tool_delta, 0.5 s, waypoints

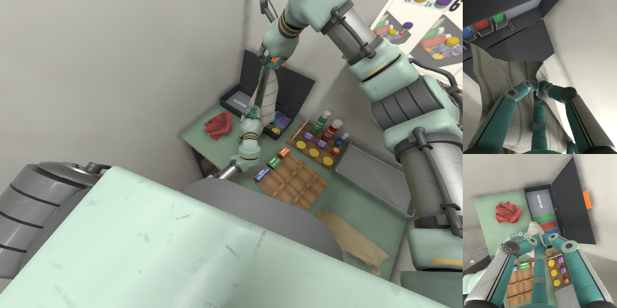R 118 306 524, -12 85 51, 99 6 13, 0, tips 0 -6 147, 9 6 149, -6 2 149. L 96 525 526, 13 3 99, -99 0 13, 0, tips 0 6 148, 7 -6 149, -7 -6 148. Base. Head 22 60. Camera 1525, 0 87 50, 100 0 0

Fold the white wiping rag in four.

R488502494502503498547t500530478i463478466m538479464 L495509498507502513544t500468477i463524465m533522468
